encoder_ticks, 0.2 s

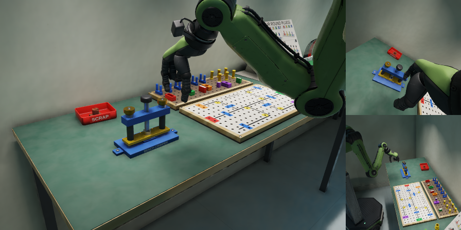R joints -3 25 138 -108 48, 393 -285 949, 0 2 -100, 76 -64 -1, 42, tips 15 8 124, 15 85 125, 6 44 74, -10 40 66. Torso joints 747. Base. Camera 208 303 1174, 28 -86 -42, -95 -32 2
2017,2337,3623,814,2593,42,15,8,124,15,85,125,6,44,74,-10,40,66,747,0,0,2048

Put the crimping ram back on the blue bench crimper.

2017,2334,3625,812,2590,42,15,8,124,15,85,125,7,43,74,-10,40,66,747,0,0,2048
